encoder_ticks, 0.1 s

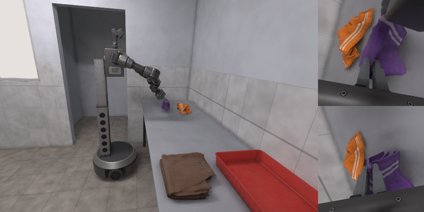R joints 70 16 -110 85 -46 -59 63, 617 -135 149, 68 -11 -72, -72 5 -69, 8. L joints 63 9 -104 77 -17 -45 32, 627 -28 150, 66 -29 -69, -73 -3 -68, 8. Torso joints 935. Base. Camera 91 -1797 638, 24 92 -30, 97 -24 4
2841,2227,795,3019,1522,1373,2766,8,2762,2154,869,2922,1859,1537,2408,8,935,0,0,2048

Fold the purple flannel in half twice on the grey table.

2843,2224,778,3017,1548,1357,2758,1,2761,2154,851,2922,1898,1526,2394,4,935,0,0,2048
